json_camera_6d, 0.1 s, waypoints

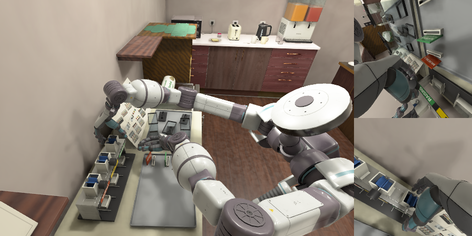R -318 99 996, 28 79 55, -96 20 21, 100, tips 22 -3 153, 34 118 155, 9 118 155. L -175 144 1018, -96 21 19, -12 30 -95, 25, tips 22 -35 153, 34 -81 155, 9 -80 154. Base. Camera 867, 1 -81 -59
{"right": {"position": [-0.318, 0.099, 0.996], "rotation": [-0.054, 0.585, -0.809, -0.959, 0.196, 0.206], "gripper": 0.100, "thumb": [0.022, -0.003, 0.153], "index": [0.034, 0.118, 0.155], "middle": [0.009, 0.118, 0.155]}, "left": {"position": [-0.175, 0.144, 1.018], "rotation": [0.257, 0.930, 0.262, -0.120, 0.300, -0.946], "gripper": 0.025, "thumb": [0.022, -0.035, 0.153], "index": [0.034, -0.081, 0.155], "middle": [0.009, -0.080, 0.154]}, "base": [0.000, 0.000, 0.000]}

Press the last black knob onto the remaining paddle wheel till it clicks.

{"right": {"position": [-0.318, 0.098, 0.996], "rotation": [-0.058, 0.589, -0.806, -0.959, 0.192, 0.209], "gripper": 0.100, "thumb": [0.022, -0.003, 0.153], "index": [0.034, 0.118, 0.155], "middle": [0.009, 0.118, 0.155]}, "left": {"position": [-0.244, 0.130, 1.013], "rotation": [-0.037, 0.962, 0.270, -0.069, 0.267, -0.961], "gripper": 0.010, "thumb": [0.025, -0.066, 0.142], "index": [0.031, -0.063, 0.149], "middle": [0.008, -0.066, 0.148]}, "base": [0.000, 0.000, 0.000]}
